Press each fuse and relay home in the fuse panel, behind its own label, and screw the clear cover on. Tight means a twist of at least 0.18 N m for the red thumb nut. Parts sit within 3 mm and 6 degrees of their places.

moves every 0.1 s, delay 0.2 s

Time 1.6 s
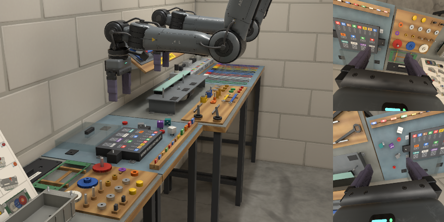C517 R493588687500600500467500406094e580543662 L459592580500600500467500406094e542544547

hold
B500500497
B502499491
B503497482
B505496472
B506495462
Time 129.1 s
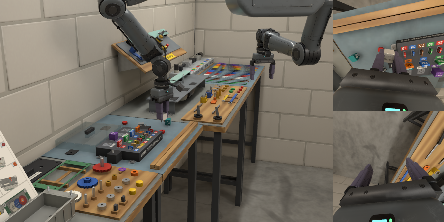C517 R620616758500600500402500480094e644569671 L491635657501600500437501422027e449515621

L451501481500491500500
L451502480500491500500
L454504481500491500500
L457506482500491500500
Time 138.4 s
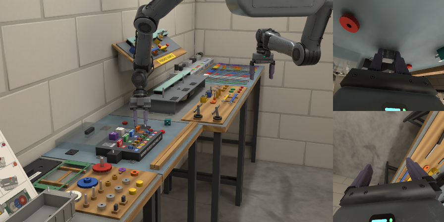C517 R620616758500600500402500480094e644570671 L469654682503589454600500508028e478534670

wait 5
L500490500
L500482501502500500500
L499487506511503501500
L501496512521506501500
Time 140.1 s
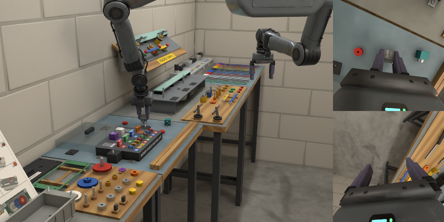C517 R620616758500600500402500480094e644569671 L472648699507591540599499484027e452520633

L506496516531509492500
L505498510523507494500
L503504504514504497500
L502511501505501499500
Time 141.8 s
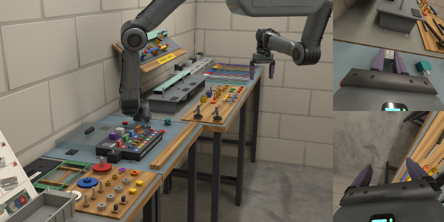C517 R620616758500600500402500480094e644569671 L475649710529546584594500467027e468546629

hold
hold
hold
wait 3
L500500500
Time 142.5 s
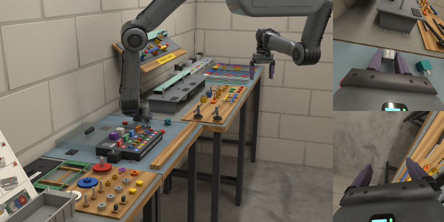C517 R620616758500600500402500480094e644569671 L475650710529546584594500467037e468546629

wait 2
L500491500
L500484500499500500505
L498487500496500502500
L500495499492500503500
L500498499488500504500
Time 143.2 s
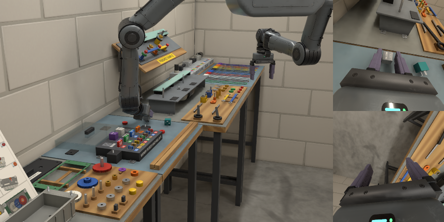C517 R620616758500600500402500480094e644569671 L475646710529547584594500467037e464542628

L499498498485501505500
L498498497484501505500
L499499497484500505500
L500500497484500506500
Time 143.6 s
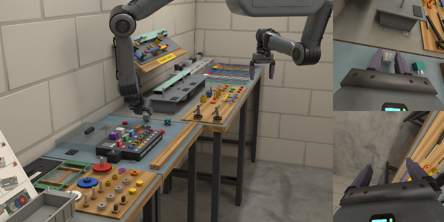C517 R620616758500600500402500480094e644569671 L474645709526562574594500467037e457531629

L499499497484500506500
L499499497484499505500
L498499497484495505500
L498499498483478503500
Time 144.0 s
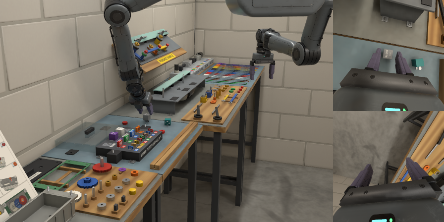C517 R620616758500600500402500480094e644569671 L474644708520580557594500467042e453522632

L497500499483460502500
L497500499483453500500e507506520
L498499499483452497500
L499498500484451494500
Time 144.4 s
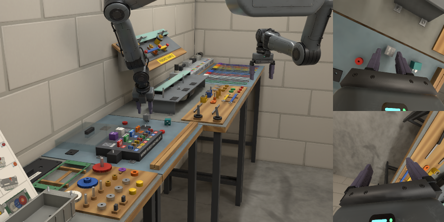C517 R620616758500600500402500480094e644569671 L473644707501592538600500499042e453520636

L501499498486451491500
L503500498488450489500
L503500499491450489500
L503499501495451493500
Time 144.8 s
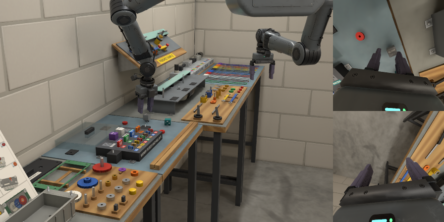C517 R620616758500600500402500480094e644569671 L472643706491599511575499567042e457525646

L502499502498452498500
L502500502500452500500e503506500
L502500503500451500500
L501500503500451500500
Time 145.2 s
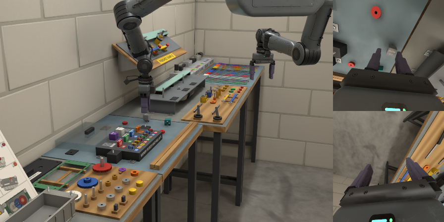C517 R620616758500600500402500480094e644569671 L473643706499600500509500600042e461529648

L501500503500452500500
L501501502500454500500
L501501503500457500500
L501501502500466500500
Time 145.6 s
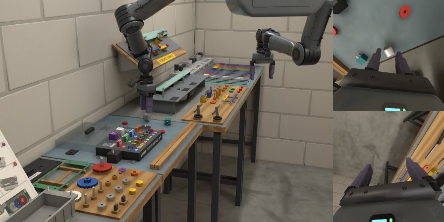C517 R620616758500600500402500480094e644569671 L474643708500600499439500579042e462533647

L500501502500476500500
L500505501500487500500
L500507500500496500500
L500505500
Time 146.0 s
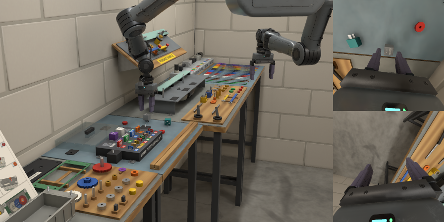C517 R620616758500600500402500480094e644569671 L474643708500600499407500537042e464536646

hold
hold
hold
hold
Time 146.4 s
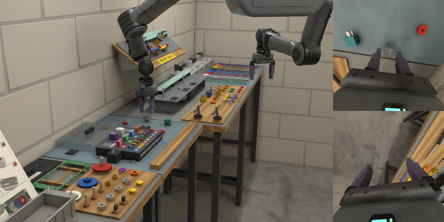C517 R620616758500600500402500480094e644569671 L474645709500600499406501534042e465537647

L500508500500499500500
L500515500
L501517499
L501514500
L500508500
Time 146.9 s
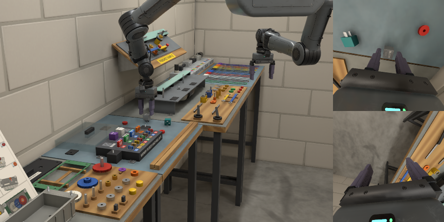C517 R620616758500600500402500480094e644569671 L474648709500600499406501533042e467538648

L500503500
hold
L500500499500500500460
L500500500500500500460
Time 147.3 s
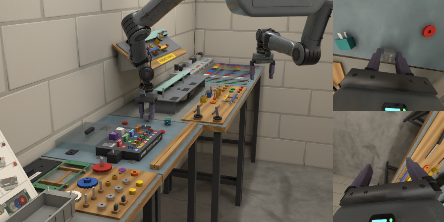C517 R620616758500600500402500480094e644569671 L474652709500600499406501533042e469540649

L500500500500500500460
hold
hold
L500500500500500500472
hold
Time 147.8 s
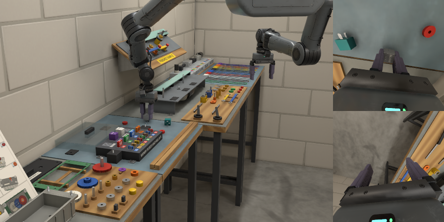C517 R620616758500600500402500480094e644569671 L474652709500600499406501533027e468540648

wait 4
L500484500
L499470498
L493474486
L490486471
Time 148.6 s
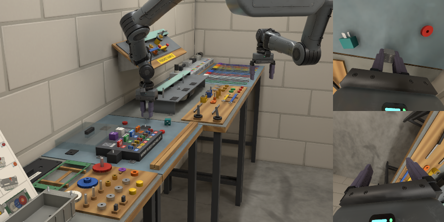C517 R620616758500600500402500480094e644569671 L475648709500600500406500533027e467539648

L486490458e478480467
L482488450e476473461
L480486446e477469459
L481486445
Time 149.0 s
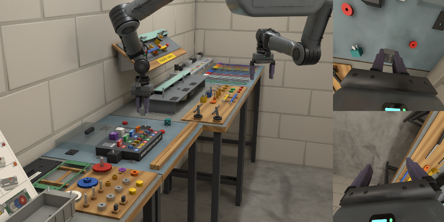C517 R620615758500600500402500480094e644569671 L469640694500600499406500533027e458532636

L481486446
L480486446
L481487446
L481488446
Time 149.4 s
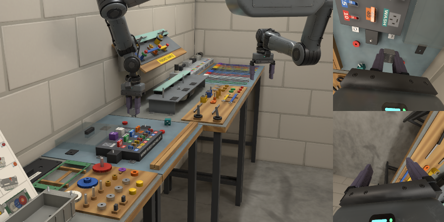C517 R620616758500600500402500480094e644569671 L461634670500600499406500533027e449516619

L481494446
L481500446
L481504446
L481506446
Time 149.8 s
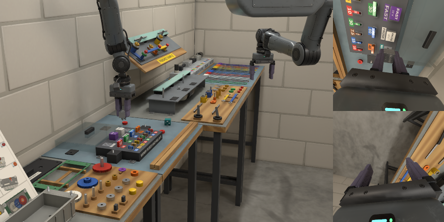C517 R620616758500600500402500480094e644569671 L452630646500600499406500533027e446498608

L481507448
L482508452
L487511462
L491514473
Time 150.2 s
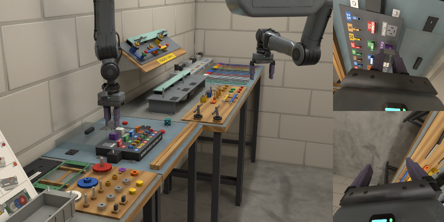C517 R620616758500600500402500480094e644569671 L444633622500600499406501533027e446490605

L496518486
L499519496
L500513500
hold
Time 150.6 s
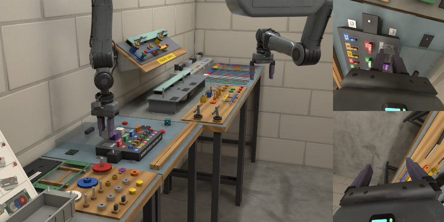C517 R620616758500600500402500480094e644569671 L440640612500600499406501533027e446494604

hold
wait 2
L501501501
L501503501
L500505501
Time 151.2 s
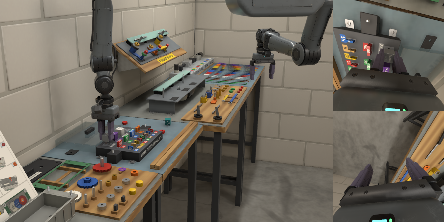C517 R620616758500600500402500480094e644569671 L440642612500600499406500533027e447497604

L500507501
hold
L500502501
hold
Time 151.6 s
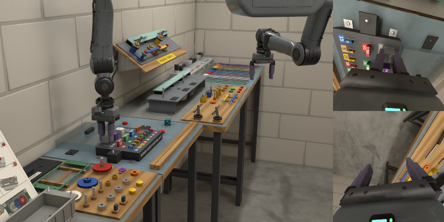C517 R620616758500600500402500480094e644569671 L440644613500600499406501533027e447499604

hold
L500504501
L500507500
L500512500
L500516500
L500515500
